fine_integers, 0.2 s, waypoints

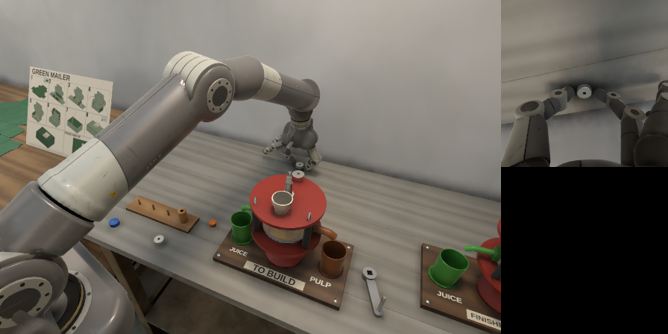R 841 3 26, 19 5 -98, 0 100 5, 36, tips 0 -31 176, 30 125 157, 0 28 178, -30 124 157. Base. Camera 98 -404 658, 60 51 -61, 63 -77 -3
84058,317,2606,69,29461,702,3580,0,-3104,17574,3034,12458,15690,0,2807,17769,-3034,12443,15698,0,0,0

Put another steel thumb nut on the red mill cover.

84032,396,2460,70,29477,761,1760,0,-2221,17574,3034,12473,15710,0,2085,17773,-3034,12411,15704,15,0,-4
